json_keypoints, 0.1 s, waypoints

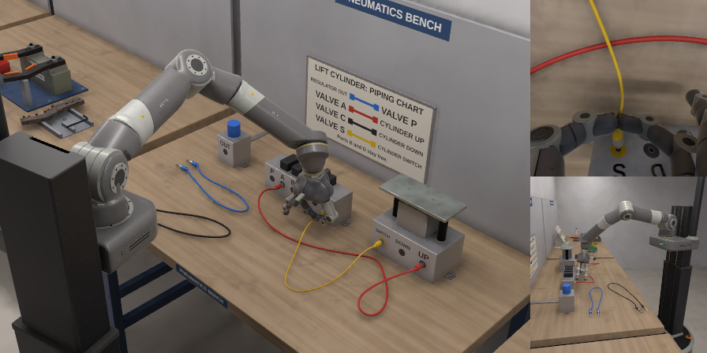R 686 -220 41, 18 2 -98, 18 98 5, 0, tips 0 -14 158, 30 94 177, 0 9 161, -30 93 176. Base. Camera -958 -1121 1401, 70 46 -54, 55 -84 0
{"arm": {"points": [664.1, -221.9, 158.9, 684.4, -229.5, 40.5, 688.1, -209.8, 41.5], "thumb": [0.0, -13.8, 158.3], "index": [30.3, 94.2, 176.8], "middle": [0.0, 8.6, 161.1], "ring": [-30.3, 93.4, 176.2]}, "base": [0.0, 0.0, 0.000]}

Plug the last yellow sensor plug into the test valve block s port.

{"arm": {"points": [670.4, -222.7, 159.1, 690.1, -230.7, 40.5, 693.5, -211.0, 41.5], "thumb": [0.0, -6.5, 154.5], "index": [30.3, 93.6, 177.0], "middle": [0.0, -3.6, 153.9], "ring": [-30.3, 92.7, 177.3]}, "base": [0.1, 0.0, 0.001]}
